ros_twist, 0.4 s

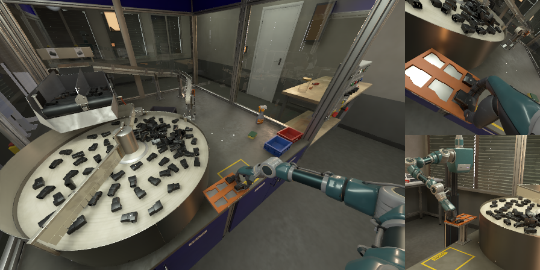R 496 -339 892, -12 6 -99, 94 34 -9, 31, tips 15 25 124, 24 71 125, 6 70 125, -10 42 56, -22 41 51. Base. Camera 138 -28 1537, 78 -20 -60, -25 -97 0

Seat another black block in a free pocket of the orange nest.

twist: {linear: {x: -0.007, y: 0.002, z: -0.004}, angular: {x: -0.06, y: -0.20, z: 0.00}}
gripper: {position: 0.032}
thumb: {thumb_x: -0.004, thumb_y: -0.044, thumb_z: 0.010}
index: {index_x: 0.002, index_y: 0.023, index_z: 0.004}
middle: {middle_x: -0.001, middle_y: 0.022, middle_z: 0.007}
ring: {ring_x: 0.000, ring_y: 0.000, ring_z: 0.000}
little: {little_x: 0.000, little_y: 0.000, little_z: 0.000}
cmd_vel: {linear: {x: 0.000, y: 0.000}, angular: {z: 0.000}}
